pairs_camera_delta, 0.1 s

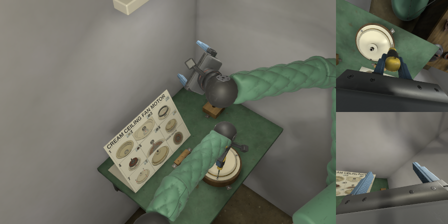R 72 -161 1086, -34 -51 79, 49 -81 -32, 110. L 223 204 1459, 5 60 80, -51 70 -50, 31. Camera 2392, -4 -60 -80

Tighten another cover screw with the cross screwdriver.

R: position x=+0 y=+0 z=+0 rotation rx=+0.0 ry=-0.1 rz=+0.0 | L: position x=+0 y=-1 z=+0 rotation rx=-1.1 ry=-16.2 rz=-21.4 grip=-11
